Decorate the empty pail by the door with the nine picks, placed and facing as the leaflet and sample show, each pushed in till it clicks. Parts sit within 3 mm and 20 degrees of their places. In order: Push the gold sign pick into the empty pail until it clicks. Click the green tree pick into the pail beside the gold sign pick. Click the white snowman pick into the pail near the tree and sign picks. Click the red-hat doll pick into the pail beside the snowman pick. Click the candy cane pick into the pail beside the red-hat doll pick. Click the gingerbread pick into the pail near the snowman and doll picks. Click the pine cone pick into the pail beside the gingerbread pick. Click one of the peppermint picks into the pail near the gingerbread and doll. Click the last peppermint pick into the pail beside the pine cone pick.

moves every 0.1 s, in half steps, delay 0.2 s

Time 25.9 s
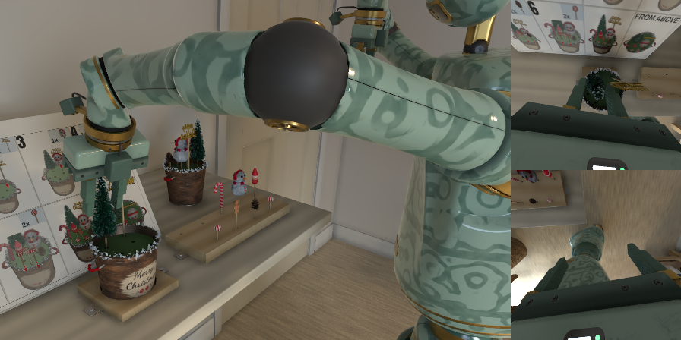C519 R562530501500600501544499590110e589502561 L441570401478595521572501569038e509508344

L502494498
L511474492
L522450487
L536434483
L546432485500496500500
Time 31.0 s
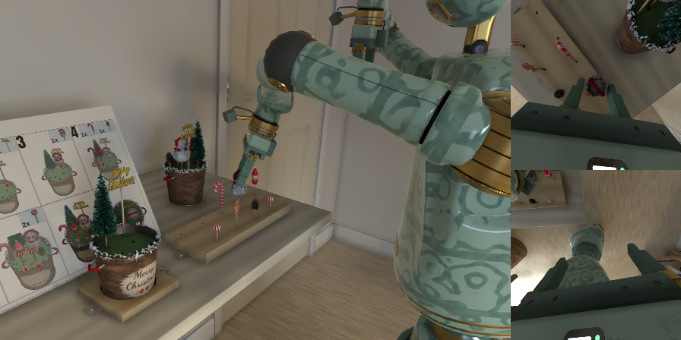C519 R562530501500600501544499590110e589503561 L492588484464593496494502600042e514511419

hold
L500496500
L500478500
L502456498
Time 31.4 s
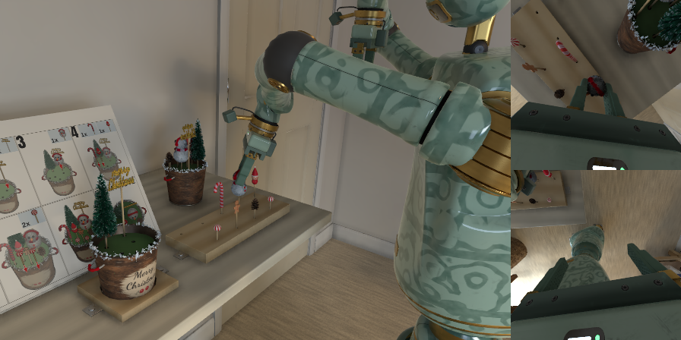C519 R562530501500600501544499590110e589503561 L492588484464593496494502600029e514511418

L508442487
L512440470
L511450440
L507464412
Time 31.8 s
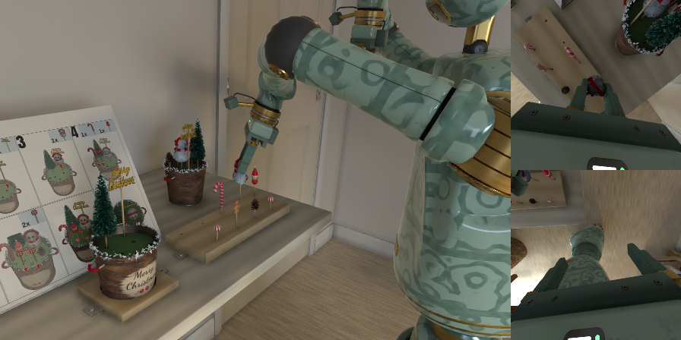C519 R562530501500600501544499590110e589503561 L492578482464593496494502600029e514506416

L488474403500498500500
L468480404498496500500
L456482405498496500500
L450482408498496500500
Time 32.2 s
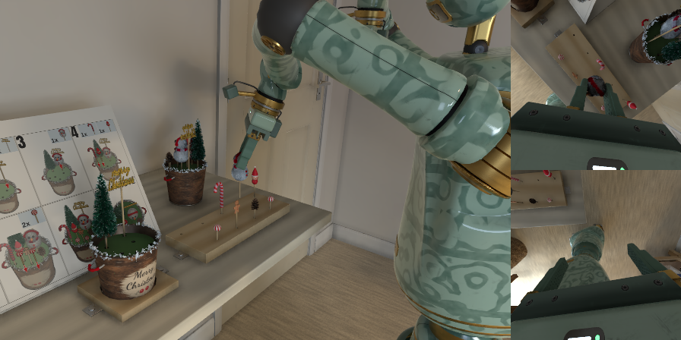C519 R562530500500600501544499590110e589503561 L491571464463593497494501600029e511496400

L448482409500494500500
L448482409
L448482409500496502500
L448482409498496502500
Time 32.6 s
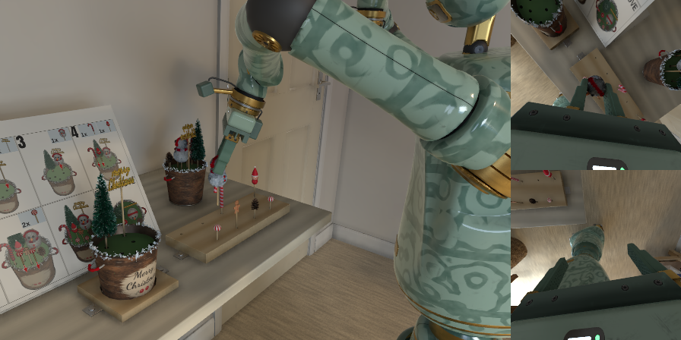C519 R562530501500600501544500590110e589503561 L480567444464593495490501600029e508493381

L448482411498496500500
L450482410500496500500
L449482413500496502500
L445484417498496502500
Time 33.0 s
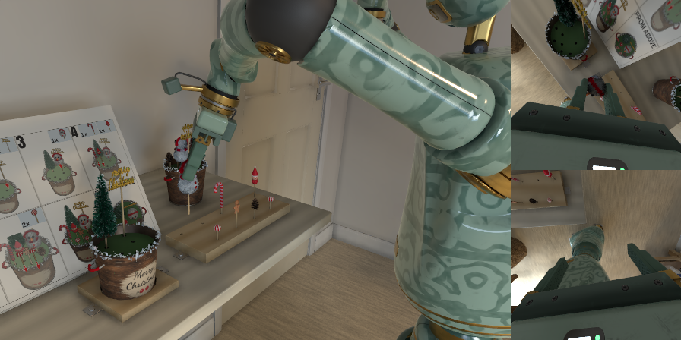C519 R562530501500600501544500590110e589503561 L469563424464593494488501599029e508495362

L438488434498496502500
L434498453
L452520477500498500500
L479538493
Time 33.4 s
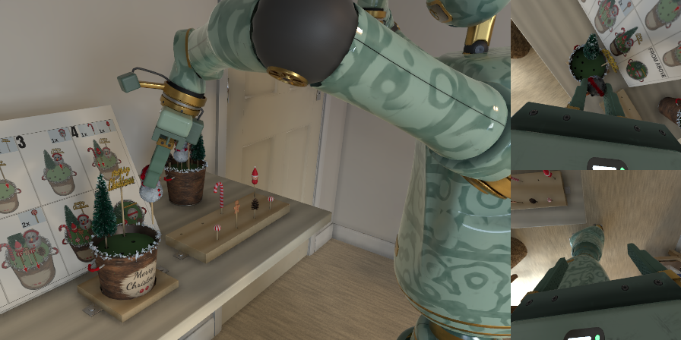C519 R562530500500600501544499590110e589503561 L458561409463593493485501599029e510498349

L494528503
L500508502
hold
hold
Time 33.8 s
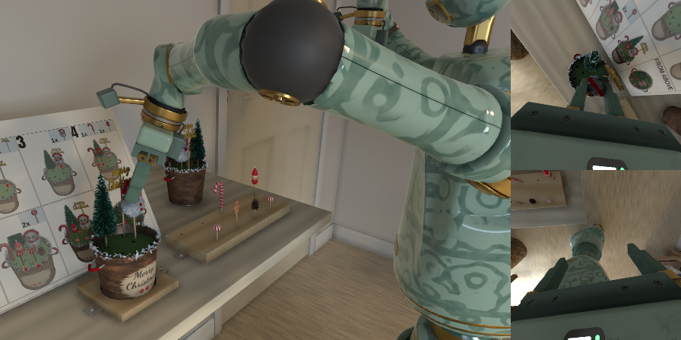C519 R562530501500600501544499590110e589503561 L451566406463593493484501599029e508503349

hold
hold
L502498502
hold
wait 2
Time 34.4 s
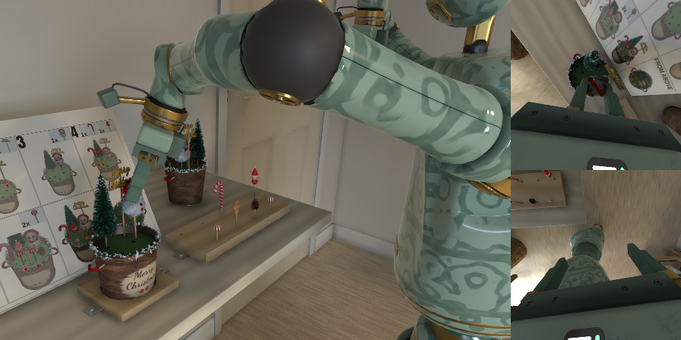C519 R562530501500600501544499590110e589503561 L451566407463593493485501599029e508503349

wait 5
L496500503498500502500
L492502503498498502500
L494504503498498502500
L500504500
L502510500
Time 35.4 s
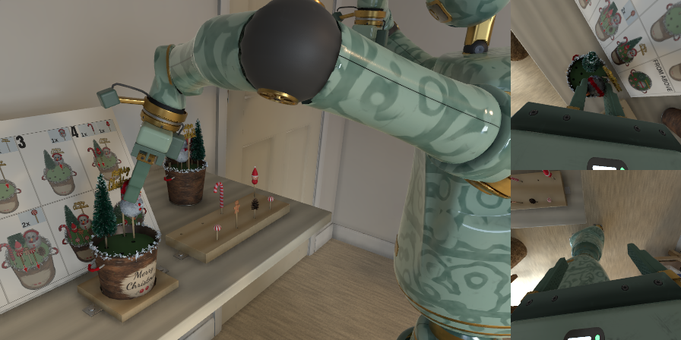C519 R562530501500600501544499590110e589503561 L450567407462592492484502599029e508503350

L502516500
L500524500
L500526500
L502516498
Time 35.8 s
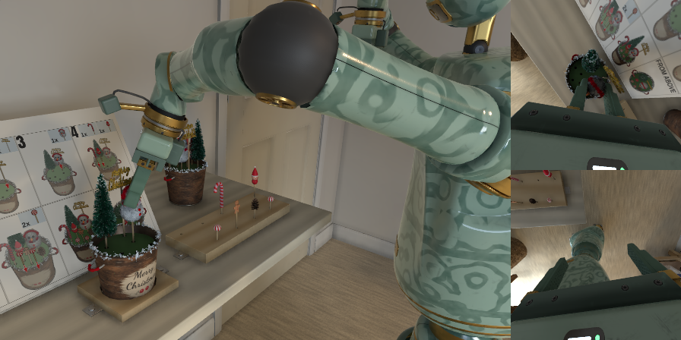C519 R562530501500600501544499590110e589503561 L450569407462592492484502599029e507504350

L502504500
hold
hold
L500512500
L502520500
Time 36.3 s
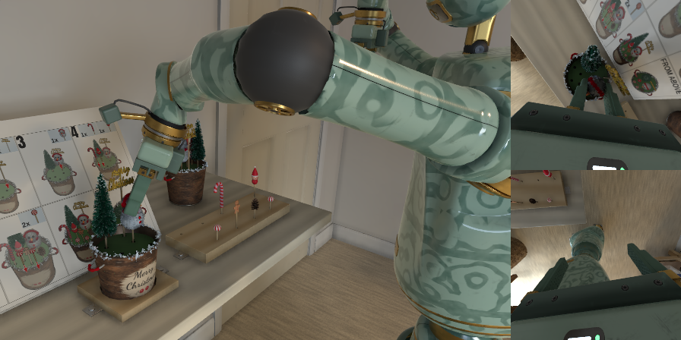C519 R562530501500600501544499590110e589503561 L450572407462592492484502599029e507506351

L502526498
L500532498
hold
hold
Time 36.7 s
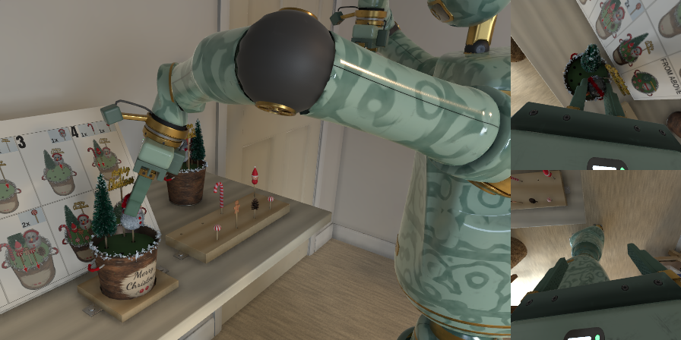C519 R562530501500600501544499590110e589502561 L450573407460591491484502599029e506506351

hold
L502518498
L502504498
L502502500
L502502500
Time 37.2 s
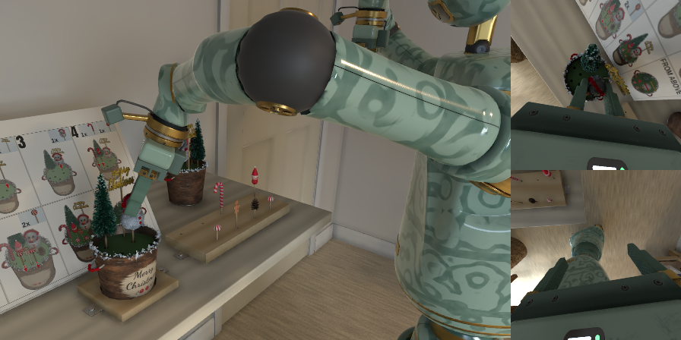C519 R563530501500600501544500590110e589503561 L450573407460591491484502599029e506506351

hold
hold
L502502500502500498510
L502502500502500498506
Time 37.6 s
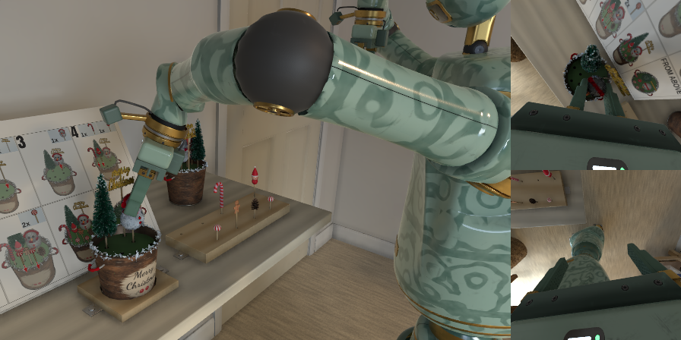C519 R562530501500600501544499590110e589503561 L450573407461592491484503599029e507506351

L504496499
L519478503500502500500
L538462513500506500500
L562474533500518498500
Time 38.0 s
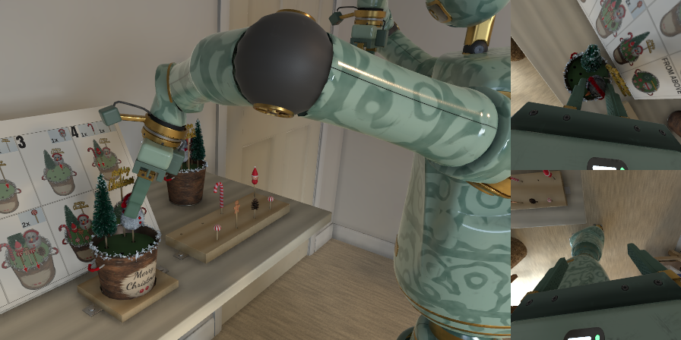C519 R562530501500600501544499590110e589503561 L451573407462592492484502599035e507506350

L575498558499528494500
L572510580499532494500
L560510594499532494492
L553508599499532494500
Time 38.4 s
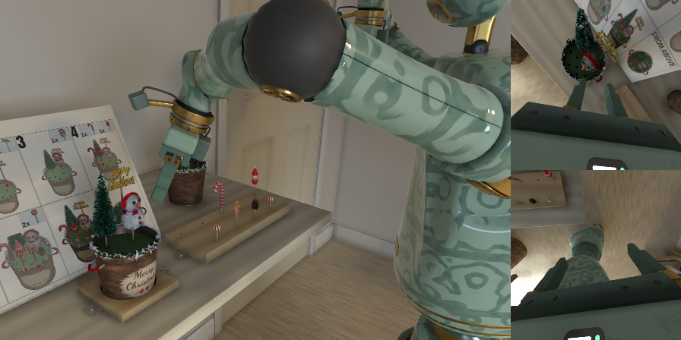C519 R562530500500600501544499590110e589502561 L463568414463593496497503600035e508502350

L551508600499532494500
L551508600499532494500e489498576
L549508602501532496500
L549506602501530496500
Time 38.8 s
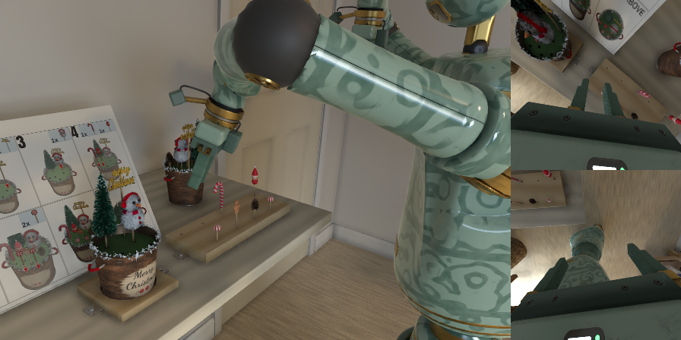C519 R562530501500600501544499590110e588502561 L475570435467594504521504598027e505501364

L551506600501530496500
L551508600501532496500
L549508600499532494500
L549506600499530496500
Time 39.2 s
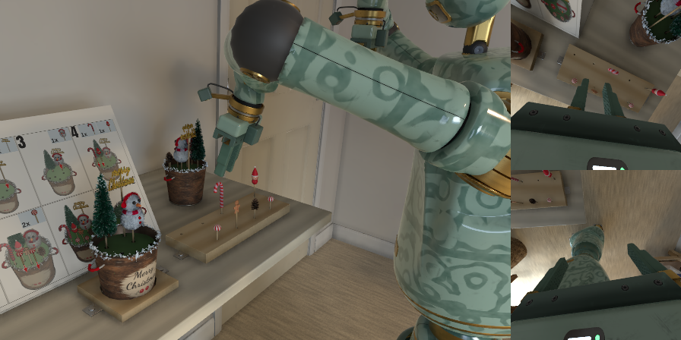C519 R562530501500600501544499590110e588503561 L486572458471595510543503590027e504502381

L549508600501530496500
L544518595501530496500
L539528587501526496500
L524540567502518498500
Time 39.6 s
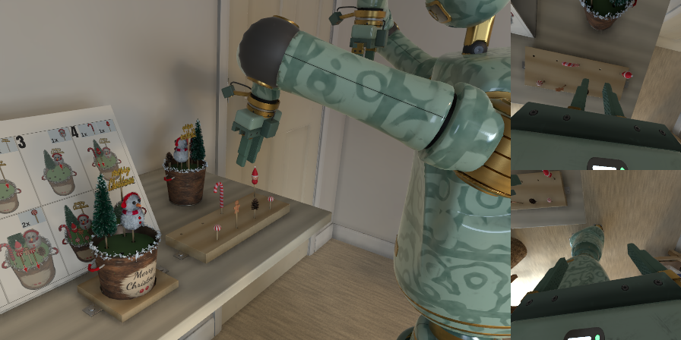C519 R562530501500600501544499590110e588503561 L497574480478596515563502578027e506508400

L508546543502512500500
L501530518
L499510504
hold
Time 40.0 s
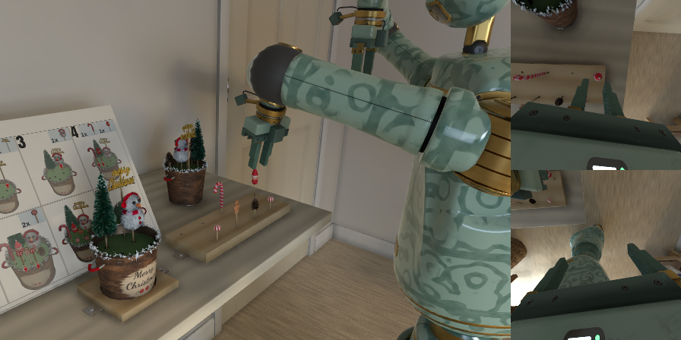C519 R562530501500600501544499590110e588503561 L503582495483597518574500567027e509517413

L500500498500500500500
hold
hold
hold
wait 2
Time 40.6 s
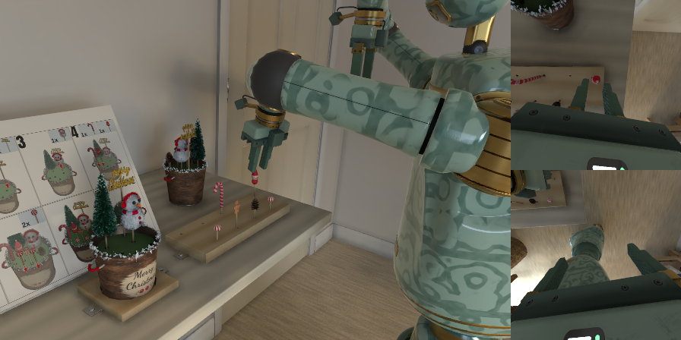C519 R562530501500600501544499590110e588503561 L502584495483597519574500567027e509518414

L496510503
L495522505
L495528507
L497524505
L500512502
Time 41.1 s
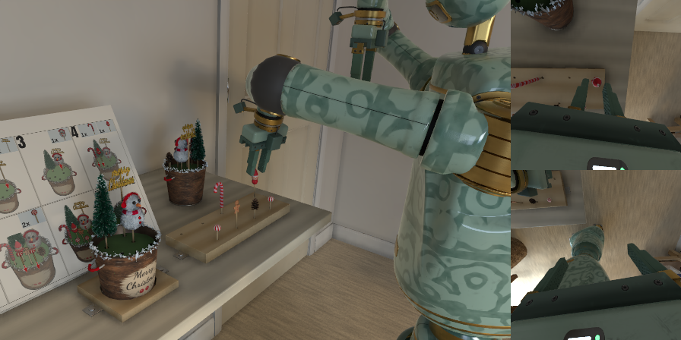C519 R562530501500600501544499590110e588503561 L501587496483597518574500567027e510520414

hold
L502500500
L500500500
L500500500500500500473
hold
